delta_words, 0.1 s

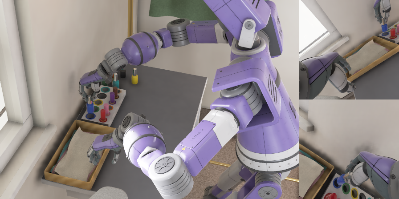R -186 1158 1421, 0 100 0, -97 0 26, 7, tips 14 36 124, 24 58 125, 6 57 125, -11 43 55. L -100 1162 1100, 0 100 1, 97 1 -25, 42, tips 15 -18 124, 21 -75 125, 4 -75 125, -12 -76 122. Base. Camera 1281, 3 63 78, 100 -4 0

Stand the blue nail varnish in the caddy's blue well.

R down 16 near 1 tipaway 0 close 7t501511497i499494498m500494498r500500500 L right 0 open 1t500500501i500500501m500500500r500500500 B500500500
